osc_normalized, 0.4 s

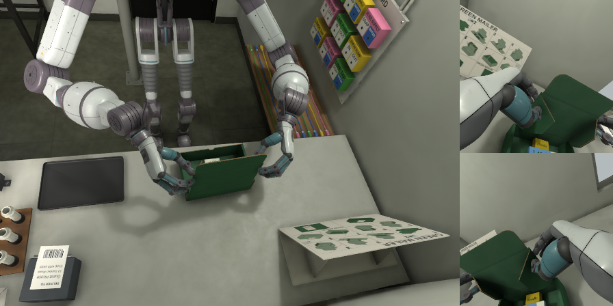R 764 6 202, 24 85 -47, 96 -27 0, 14, tips 22 47 148, 30 79 152, 6 84 153. L 749 234 198, 32 -82 -47, -93 -36 -1, 15, tips 22 -46 148, 30 -80 152, 6 -84 152. Base. Camera 1132 -73 1005, -46 23 -86, 19 97 16

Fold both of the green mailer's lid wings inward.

[0.030, 0.222, -0.005, -0.002, -0.004, 0.240, 1.00, -0.002, -0.003, 0.004, 0.000, -0.010, -0.004, 0.005, -0.017, -0.003, 0.049, -0.224, -0.002, 0.006, 0.011, -0.234, 1.00, 0.000, -0.038, -0.006, 0.000, 0.051, -0.014, 0.000, 0.044, -0.005, 0.000, 0.000, 0.000]
